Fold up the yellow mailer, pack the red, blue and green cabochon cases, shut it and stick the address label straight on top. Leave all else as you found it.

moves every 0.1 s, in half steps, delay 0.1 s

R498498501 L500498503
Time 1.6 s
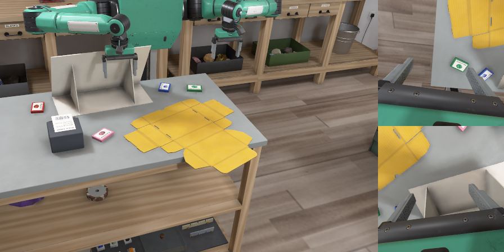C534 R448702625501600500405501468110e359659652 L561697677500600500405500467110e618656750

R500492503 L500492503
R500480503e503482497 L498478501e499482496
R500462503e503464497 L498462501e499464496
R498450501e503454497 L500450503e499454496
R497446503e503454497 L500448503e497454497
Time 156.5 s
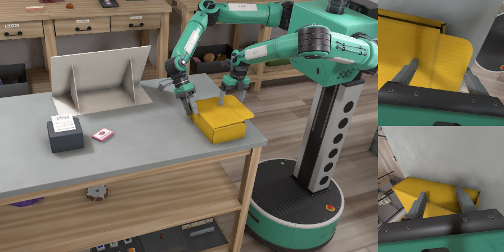C534 R526735611539581456464558574060e539659716 L565731626486599493589516543092e619627565

L485508492486500530500
L485506492484498531500e489480530
L484504490484498534500
L480498488486500533500
L476494486486500530500
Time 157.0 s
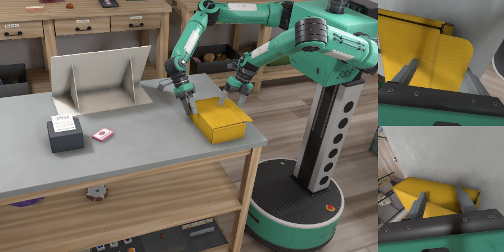C534 R525734611539581456465558574060e539658716 L564733625464592483583539540093e617623571

L476488486490498522500
L476482486
L476478486500498500500
L474474485504500489500
L476474484509500482500e516488484
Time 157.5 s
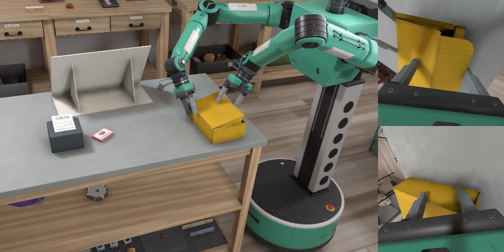C534 R525734611539581456465558574060e539659716 L560729624457588479579548539093e617621573

L477474485510498478500
L480478488512498474500
L481482490514500473500
L480492488514500476500
L478502487510500481500
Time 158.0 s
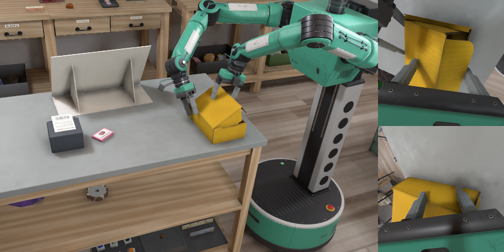C534 R526735611539581456465558574060e539659716 L555722621474596487586529542092e620619569

L477514488508500485500
L481522490
L485526492507498489500e486532499
L491524495507500486500
R507500502500498500500 L500520500508500485500
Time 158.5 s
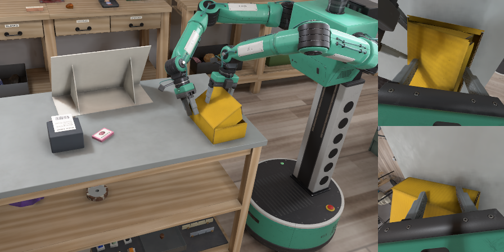C534 R526735611540581456465557574060e539659716 L550725618483598492588519544091e619625567

R507500502 L508518504510500484500
L514518504509500482500
L515520506509500482500
L515514506507500486500
L518512506505500488500
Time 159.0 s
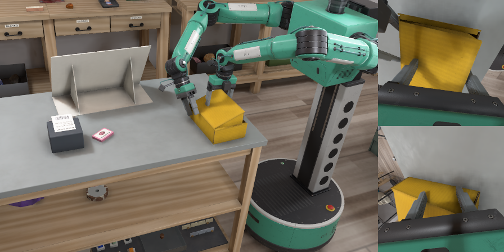C534 R527735611540581456464558574060e539659716 L551727619493600497589508544091e618630565

R504498499 L518510506
hold
hold
hold
hold
L510504502
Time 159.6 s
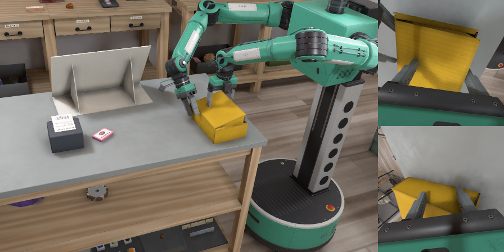C534 R527735611540581457464558573060e539659716 L553727620495600498590505544092e618631565

L521496506502502499500
L535484510500502503500
L545466517500502500500e515472496
L551454520502500493500e517468496
L550468523505500491500e512482495
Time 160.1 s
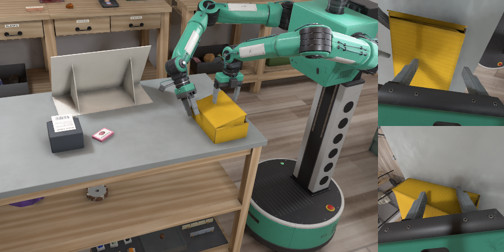C534 R527735611540581457464558573060e539659716 L560723622494600497590506543090e620627564

L546492521505500491500
L529518512504500492500
L515534506502500493500
L506538501
L503538500
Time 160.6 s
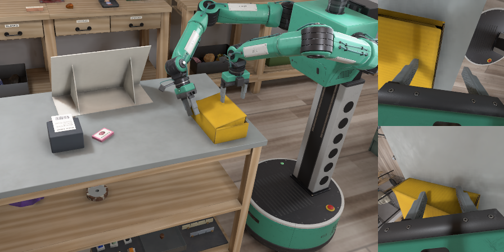C534 R527735611540581457464558573060e539659716 L568725626501600501590498543090e621626563

L502530499
L503520500
L503512500
L503510500
Le495504504
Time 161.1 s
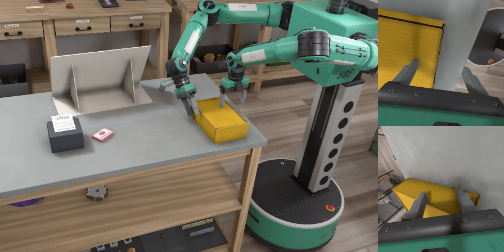C534 R527735611540581457464557573060e539659716 L568731626501600501590499543090e619630563

L503506500
hold
hold
R485482492500500500474 L503492500
R472462485500502500500 L503478500
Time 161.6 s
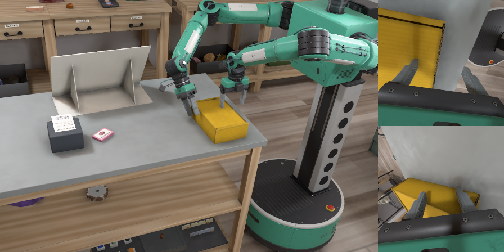C534 R527735611541581457464557573060e539659716 L568731626501600500590499543090e619630564

R473432486502504499500e504470476 L506454495502494499500
R483412496503508497500e504454492 L515434487501488502500
R499416511509520492500e502452512 L526428475501478504500
R507440528517536483500e501460526 L536434465502468506500
R512466542524554472500e501460538 L540440454502460506500
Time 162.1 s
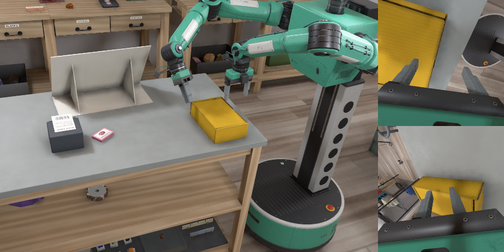C534 R522716612539581456480554582034e539647717 L572715621498600502582501557090e628619558

R515484552529566466500e503460547 L543444448501456507500
R519492557532570463500e504460549 L546442449502454509500e577454461
R520492559532572463500e507462546 L549442449502454509500e581456463
R520494559532572463500e507468549 L549442446502454506500e581462466
R519494560529572463500e506484557 L546442446502452506500e584468469
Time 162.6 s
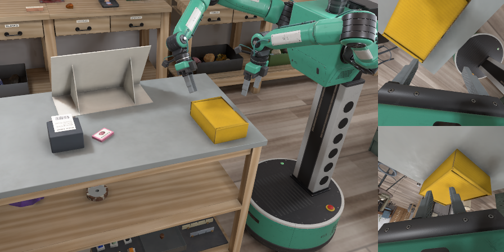C534 R526714625538580454543529586034e540638728 L583702609491600501555504583090e646609549

R519494560529572463500e507496565 L546444446502452509500e586472472
R520496561529572463500e507504567 L547444447501454507500e589476475
R520492559527574464500e509504570 L547442447501454507500e589478478
R520494559526574463500e511506569 L547444447502454509500e589488478
R519494560526574463500e515506568 L546442446502454509500e587512467
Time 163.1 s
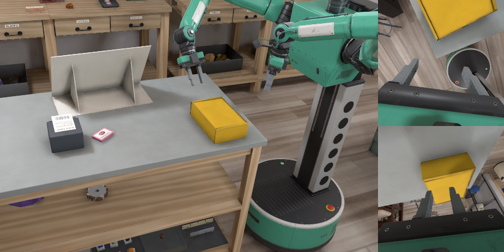C534 R531712642533580450593483533034e544635751 L596685593482598497510504599090e676600541

R520494561523574462500e518508571 L548442445502454506500e584520469
R520492559522574464500e521510571 L546444446502454506500e578526471
R520494559522574464500e523518572 L546444446501454507500e573532472
R520494561520576462500e527526576 L544446447501454507500
R520494561518576462500e532528575 L540450454501460507500e558524485
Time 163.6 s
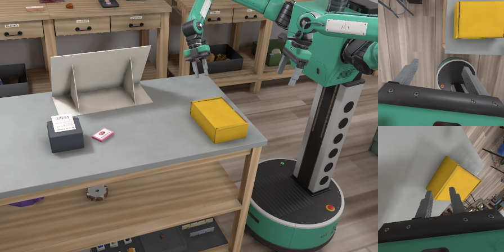C534 R536711657526581447583453470034e549637767 L607672580478597492471501596090e694606534

R520494561516578463500e536522574 L530462467501470504500e537526485
R520494561515576462500e539524572 L520478480500482503500e517522489
R520494561513576460500e542534569 L509490489
R518494558512572464500 L503496497500498500500
R514496545509558474500
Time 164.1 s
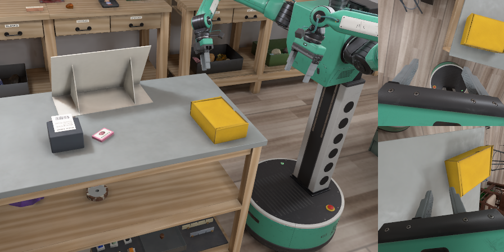C534 R540710673516581443524441423034e559644788 L613665573477597488453499588090e705612531

R512496529507540481500e523518530
R506498513504518489500
R504500505502506496500
hold
hold
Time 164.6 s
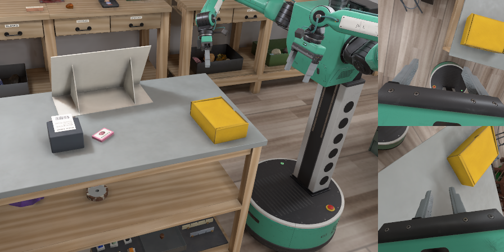C534 R542710678511581443496443418034e565648796 L612665573477597488453499588090e705612531

hold
B500497501
B499491503
B499484506
R499498506 B498477509
B498471511
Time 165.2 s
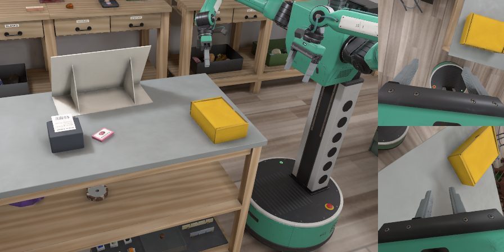C534 R541710680512582443497443418034e563648798 L612665575477597488452499588090e705612534

B498465513
B497459515
B497453518
B497448520
B497444521
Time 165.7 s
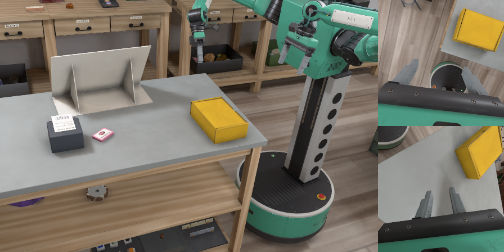C534 R532709692515581444502443418034e544648813 L609665592478597487447499585090e703612559

B496440522
B496436524
B496433525
B496429527
B496429527
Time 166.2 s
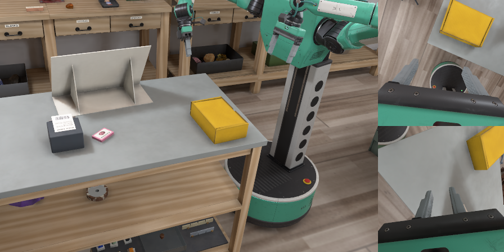C534 R518709707519581445509443418034e523648827 L603665613479597485440499580090e700612586

B496427527
B496426527
B496426527
B496426528
B496428527
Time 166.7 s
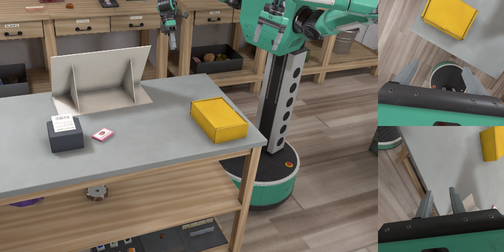C534 R499710726525581448517443420034e492648846 L593665641480597483433499574090e692612623

B496429527
B496431526
B496434525
B496437523
B497443521
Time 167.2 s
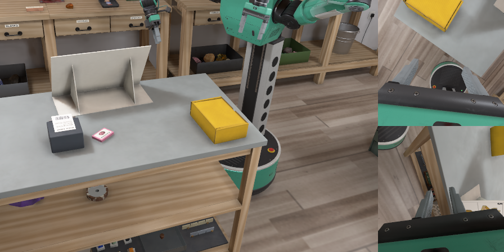C534 R477710742531581450525443422034e455648862 L579665668482597481425499566090e679612663

B497445521
B497452518
B497457516
B498463514
B498468512
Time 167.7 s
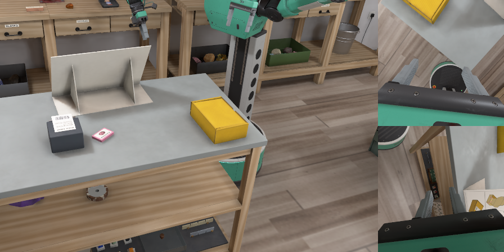C534 R462710751534581452530443424034e436648868 L569665684484597480421500561090e671612682

B498474510
B498481507
B499488505
B500494502
B502496502
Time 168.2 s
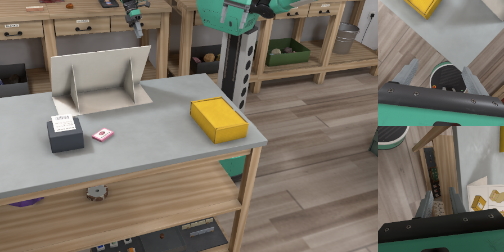C534 R455710756535581454533443425034e424648871 L564665692484597479419500559090e666612694

B505494503
B510489505
B516484508
B521479511
B525474513
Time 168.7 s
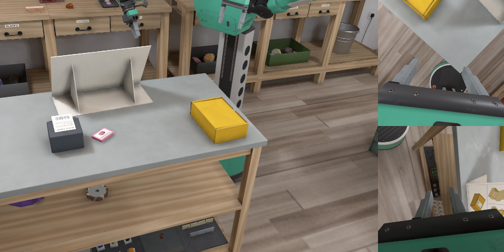C534 R449709752536581454535443425034e414648866 L560665690484597479418499557090e659612695

B528470515
B533465518
B536462519
B540458521
B542456523
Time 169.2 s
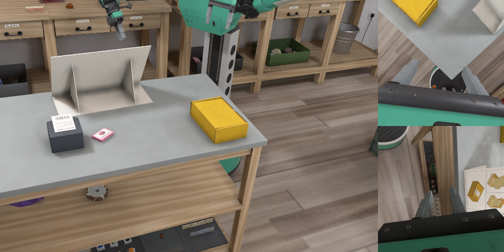C534 R432709742538581456539443428034e392648855 L546665686486597478415499552090e646612696

B546452525
B548451525
B550449526
B550448526
B550447527
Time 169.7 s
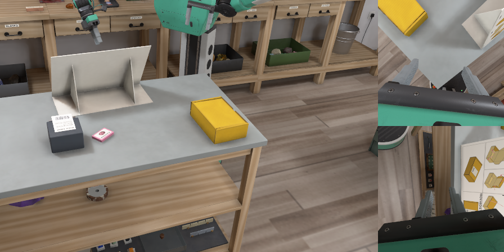C534 R404710722542581460545443431034e355648832 L523665678488597477410499544090e622612697

B551447527
B551448527
B550449526
B549449526
B546451525
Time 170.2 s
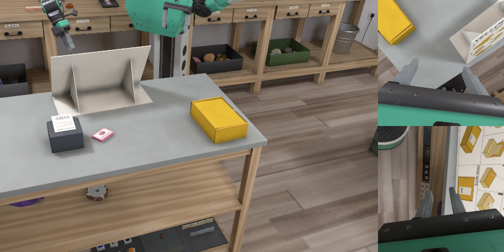C534 R374710696547581465552443437034e309648797 L496665665491597476406499534090e591612694

B545452524
B542456522
B539459521
B535463519
B532466517
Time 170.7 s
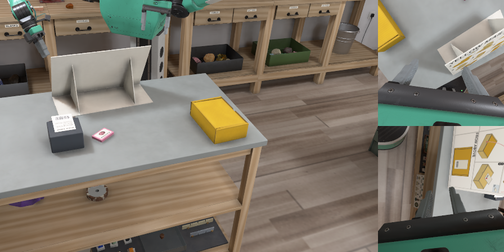C534 R354710676549581469557443441034e285648775 L478665654493597475404500527090e573612692

B528471515
B524475513
B519480510
B515484508
B510490505
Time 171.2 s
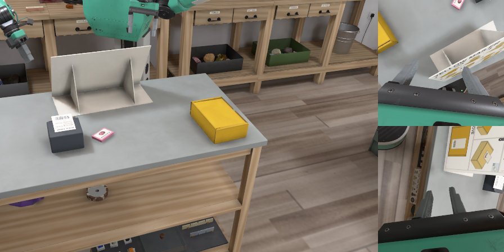C534 R341710661551581471560443444034e268648756 L467665646494597475402499522090e560612689

B504495502
hold
hold
hold
hold
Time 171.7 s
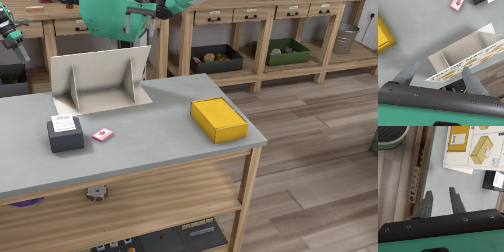C534 R340709659551581472561443445034e264648753 L465665645494597475402499521090e557612688

hold
hold
hold
R507500484496500495500
R514504457494500490500
